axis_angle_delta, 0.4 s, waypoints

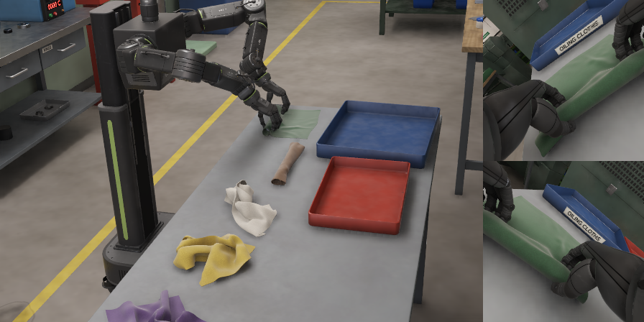R 513 -68 836, 1 13 -99, 100 7 2, 27, tips 12 20 105, 18 60 106, 3 59 105, -11 56 103, -24 56 92. L 502 77 836, 3 -12 -99, -100 -7 -2, 27, tips 13 -21 105, 18 -61 105, 3 -61 106, -11 -57 103, -24 -57 92. Base. Camera 1132 -2222 1757, -29 86 -43, 95 30 -5

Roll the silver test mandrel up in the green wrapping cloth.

right position: -2.4 0.0 0.0; rotation: -0.10 0.15 -0.98 2.6; gripper: 2.3; thumb: 0.0 0.3 0.0; index: 0.0 -0.3 0.0; middle: 0.0 0.0 0.0; ring: 0.0 -0.2 0.0; little: 0.0 0.0 0.0
left position: -1.5 0.1 0.0; rotation: -0.01 0.01 -1.00 2.5; gripper: 2.5; thumb: 0.0 -0.2 -0.1; index: 0.0 0.2 0.0; middle: 0.0 0.0 0.0; ring: 0.0 0.1 0.0; little: 0.0 0.0 0.0
base: 0.0 0.0 0.0
